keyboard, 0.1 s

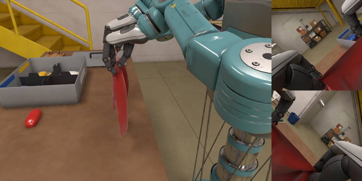R -82 202 665, -24 97 -7, -93 -25 -27, 0, tips 13 39 125, 18 50 125, 3 47 125. L -60 202 506, -24 97 8, 97 24 0, 0, tips 14 -41 125, 23 -48 125, 3 -46 125. Base. Camera 510, 0 48 88, 100 0 0

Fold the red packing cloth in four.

B -1 -17 0.0
